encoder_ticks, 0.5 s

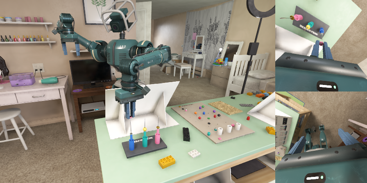R joints 138 43 -108 106 -53 97 -120, 377 -178 404, 0 0 -100, 0 -100 0, 110. L joints 97 42 -104 54 100 -86 -107, 589 387 189, 0 -1 -100, 88 -47 0, 14. Torso joints 395. Base. Camera 1072 674 504, -83 -43 -35, -46 89 -1
3619,2537,824,3257,1448,3149,683,110,3153,2531,866,2661,3186,1072,825,14,395,0,0,2048

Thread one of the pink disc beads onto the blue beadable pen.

3618,2537,824,3257,1448,3149,683,110,3145,2521,868,2641,3186,1076,813,0,395,0,0,2048
